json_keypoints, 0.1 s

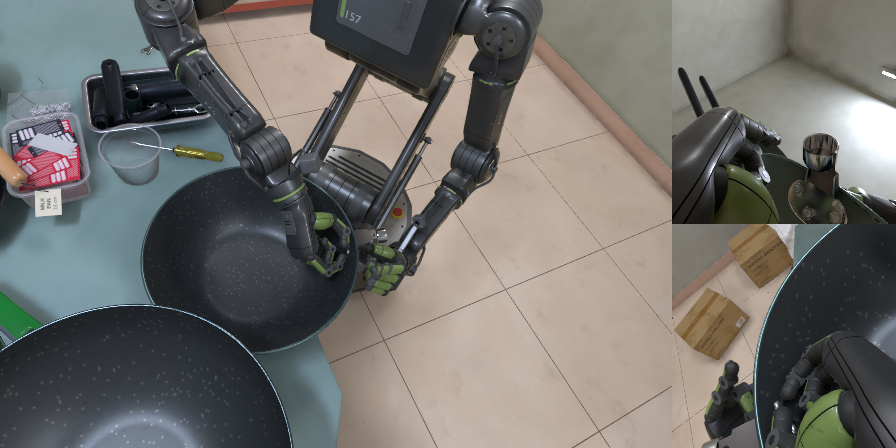R 463 173 82, -43 74 -52, 89 25 -38, 1, tips 18 36 106, 18 59 108, 6 44 73, -10 41 65, -21 39 58. L 448 194 72, 47 -71 52, -51 -70 -50, 70, tips 15 12 123, 16 -102 125, 6 -43 74, -10 -40 66, -22 -39 60. Camera 849 244 750, -53 -15 -83, -48 86 16
{"right": {"points": [515.0, 84.1, 143.5, 454.2, 170.3, 85.5, 472.5, 175.5, 77.7], "thumb": [17.5, 35.5, 106.3], "index": [18.5, 58.5, 108.1], "middle": [6.5, 43.5, 72.5], "ring": [-9.7, 40.6, 64.5], "little": [-21.1, 38.9, 58.4]}, "left": {"points": [390.8, 279.7, 10.1, 424.9, 162.7, 49.7, 470.5, 225.5, 94.4], "thumb": [15.1, 12.2, 122.7], "index": [15.5, -101.7, 125.0], "middle": [6.5, -43.2, 74.4], "ring": [-9.9, -40.4, 66.3], "little": [-21.5, -39.3, 59.7]}}

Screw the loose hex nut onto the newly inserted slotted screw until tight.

{"right": {"points": [515.0, 84.2, 143.5, 454.1, 170.4, 85.4, 472.5, 175.6, 77.6], "thumb": [17.4, 35.6, 105.9], "index": [18.5, 58.4, 108.1], "middle": [6.4, 43.7, 72.3], "little": [-20.9, 38.9, 58.4]}, "left": {"points": [391.1, 279.8, 10.8, 431.3, 170.9, 56.3, 466.1, 218.6, 89.3], "thumb": [15.1, -5.8, 124.7], "index": [15.5, -90.7, 126.0], "middle": [6.5, -43.2, 74.1], "ring": [-9.9, -40.5, 65.9], "little": [-21.1, -39.4, 59.5]}}
